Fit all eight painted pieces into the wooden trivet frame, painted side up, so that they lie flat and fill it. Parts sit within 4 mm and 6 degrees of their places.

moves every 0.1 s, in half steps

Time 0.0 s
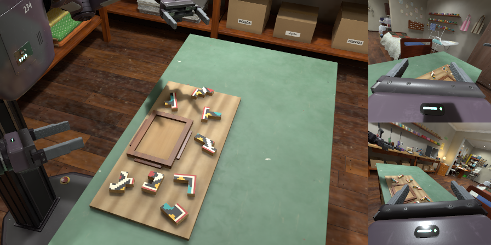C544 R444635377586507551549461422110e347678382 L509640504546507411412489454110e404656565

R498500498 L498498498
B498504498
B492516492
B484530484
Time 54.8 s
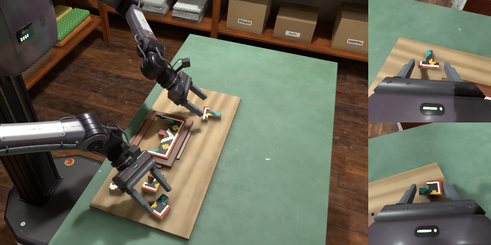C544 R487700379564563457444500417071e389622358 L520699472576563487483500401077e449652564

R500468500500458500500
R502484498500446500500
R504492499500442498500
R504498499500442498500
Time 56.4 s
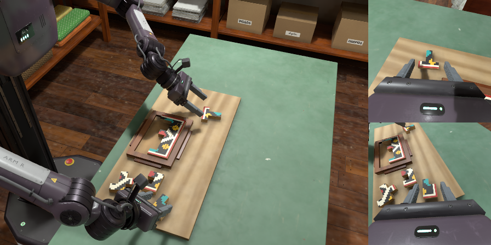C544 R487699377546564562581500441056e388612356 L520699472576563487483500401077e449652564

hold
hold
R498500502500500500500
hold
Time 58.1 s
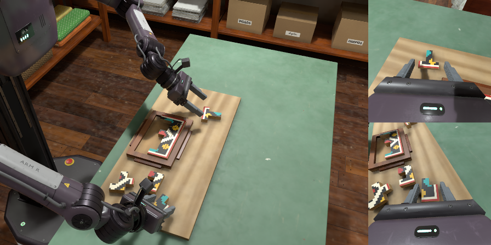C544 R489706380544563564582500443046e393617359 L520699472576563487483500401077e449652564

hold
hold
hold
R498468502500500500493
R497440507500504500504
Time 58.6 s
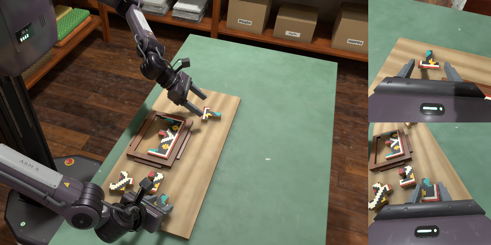C544 R489704380544563564582500443043e392615358 L520699472576564487483500401077e449652564

R494440529500520500500e459462482
R488458556500538500500e444472476
R485476573500550500500
R484488579500556498500
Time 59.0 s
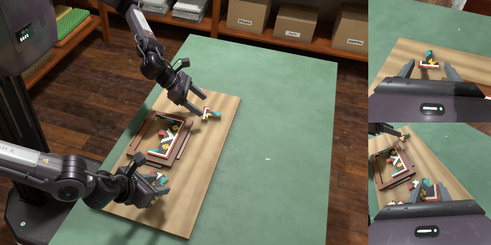C544 R487695390559564550565500424043e380609353 L520699472576563487483500401077e449652564

R480496582500560500500
R480494580500560500500
R480496580500560500500
R477496578500560500500
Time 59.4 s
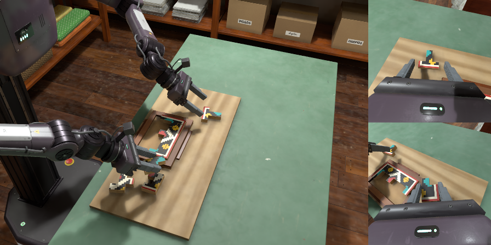C544 R483694405573564524531500405043e378612353 L520699472576563487483500401077e449652564

R475498579498560500500
R475498575498560500500
R479498562498550498500
R483498549498538498500
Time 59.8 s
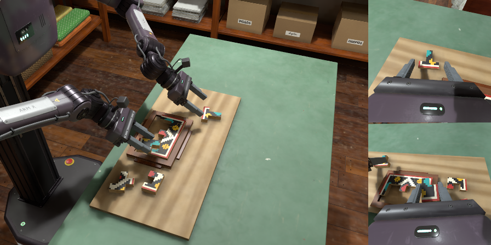C544 R478694424576564487483500401043e395622361 L520699472576564487483500401077e449652564

R485502537500532500500e539606559
R489516522500522500500e527574546
R493528509500512498500e518524528
R496522503e512498510
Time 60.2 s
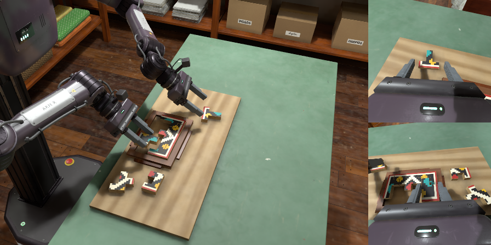C544 R476697430573563475467500406043e401637370 L520699472576563487483500401077e449652564

R498510500e507492503
R498502498500500502500e504496501
Re502496502
hold
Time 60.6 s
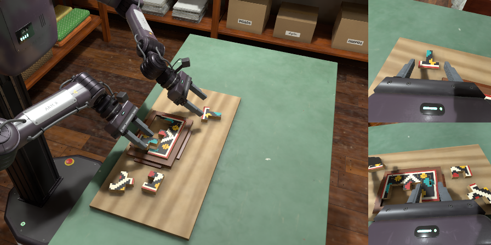C544 R476698430573564474467500406043e402636370 L520699472576563487483500401077e449652564

hold
hold
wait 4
R498500500
R498502500
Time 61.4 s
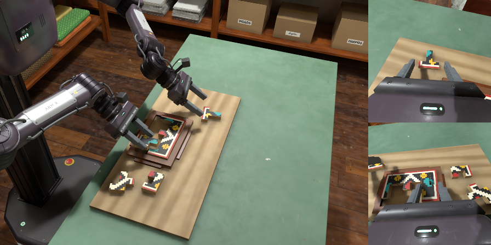C544 R476699429573564474467500406043e402636370 L520699472576563487483500401077e449652564

R498504500
R498506500
R498506500
R498506500
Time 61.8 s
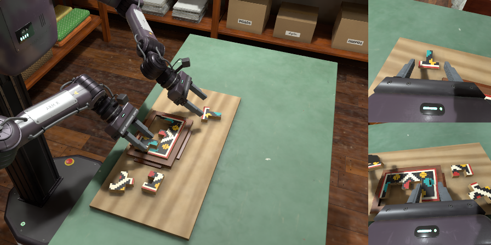C544 R476700429573564474467500406043e403635370 L520699472576563487483500401077e449652564

R498508500
R498510500
R498508500
R496506499
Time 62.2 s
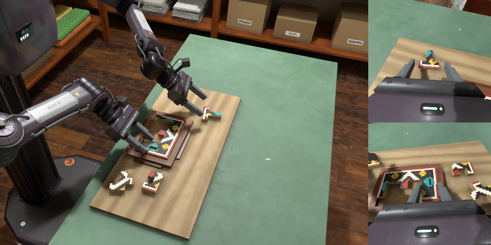C544 R476703429573564474467500406043e404633371 L520699472576563487483500401077e449652564

R495506497500502500500
R495506497
R498504498
R498502500
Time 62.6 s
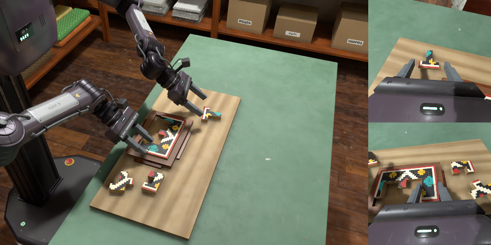C544 R476704429572564474466500406043e405633371 L520699472576563487483500401077e449652564

hold
hold
hold
R498498500500500500510 L506512499
R498498500500500500506 L514526498
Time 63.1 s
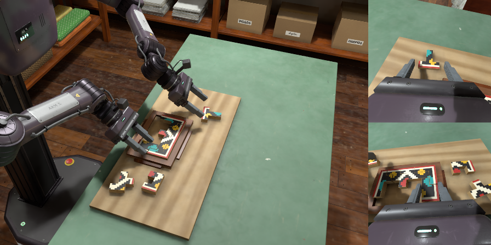C544 R476704429572564474466500406043e405633371 L521701472576564487483500401077e449652564

L516530498
L514528498
L508516499
hold
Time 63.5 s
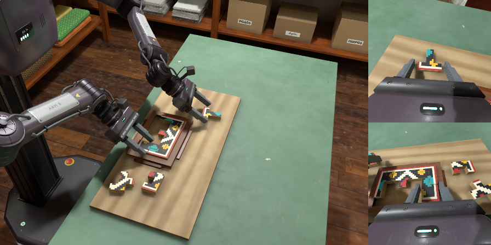C544 R476704429572564474466500406049e405633371 L524706471576563487483500401077e450652562

L498498500
L498498500500500500483
L498500500
hold
hold
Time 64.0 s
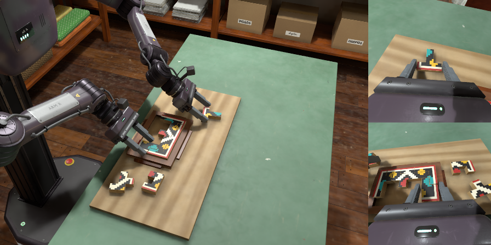C544 R476704429572564474466500406049e405633371 L524706471576564487483500401067e450652561

hold
hold
hold
L498498500500500500493
L498498500500500500504
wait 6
R494474501 L498470500
R489452496500498500529 L492442499
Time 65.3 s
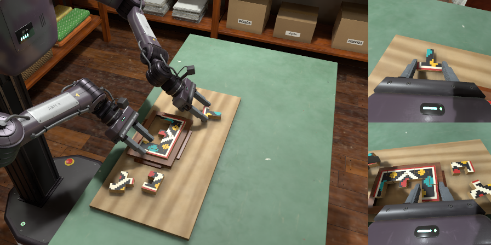C544 R475704429572564474466500406049e404634370 L524706471576564487483500401064e450652562

R475458471500492500500 L464440491500504500500
R463476445500486502500e461408441 L433456482500508500500
R457494430501482506500e438392435 L413474475500508500500
R455506426501480508500e410418441 L403488472502510500500
